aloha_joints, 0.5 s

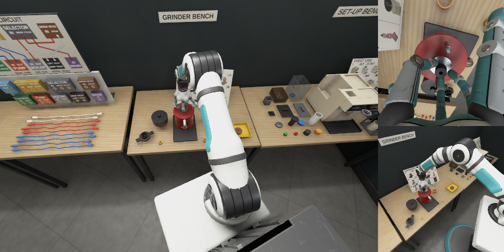R joints 10 56 77 0 47 -129, 687 -111 201, 0 0 -100, -48 88 0, 31, tips 0 -24 147, 111 -36 131, 14 19 147, -14 19 147, -109 -35 133. Torso joints 831. Base. Camera 10 156 1007, 52 -24 -82, -41 -91 0
[0.176, 0.977, 1.349, 0.001, 0.817, -2.252, 0.20, 0.000, -0.024, 0.147, 0.111, -0.036, 0.131, 0.014, 0.019, 0.147, -0.014, 0.019, 0.147, -0.109, -0.035, 0.133, 0.831, 0.000, 0.000, 0.000]

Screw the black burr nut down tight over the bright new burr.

[0.174, 0.978, 1.348, -0.005, 0.820, -2.870, 0.13, 0.000, -0.019, 0.147, 0.113, -0.036, 0.129, 0.010, 0.013, 0.147, -0.011, 0.015, 0.147, -0.113, -0.037, 0.129, 0.831, 0.000, 0.000, 0.000]
